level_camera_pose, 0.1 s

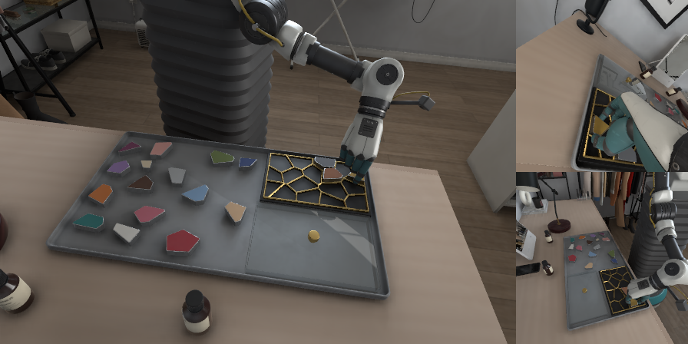R 265 512 533, 0 100 0, -37 0 -93, 17, tips 15 24 124, 15 68 126, 6 45 63, -10 42 56, -22 42 51. Base. Camera 544, 4 70 72, 100 -5 0
R566628383500600500463500407017t500500500i500500500m500500500r500500500l500500500 B500500500

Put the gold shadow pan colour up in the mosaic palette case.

R566628383500600500463500407021t500498500i500502500
